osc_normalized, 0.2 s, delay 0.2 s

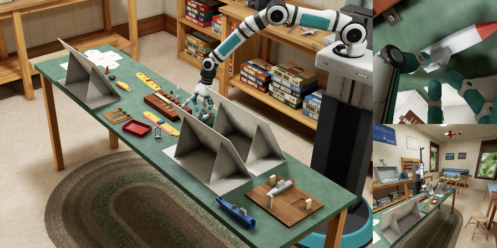R 491 -526 68, 26 0 -97, 1 100 0, 27, tips 0 -21 146, 113 -37 129, 13 18 147, -13 18 147, -113 -36 129. Base. Camera 2186 952 1395, -62 -58 -53, -68 73 0

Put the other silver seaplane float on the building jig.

[0.008, -0.002, -0.030, 0.000, 0.000, 0.000, 0.65, 0.000, 0.000, 0.000, 0.000, 0.000, 0.000, 0.000, 0.000, 0.000, 0.000, 0.000, 0.000, 0.000, 0.000, 0.000, 0.000, 0.000, 0.000]
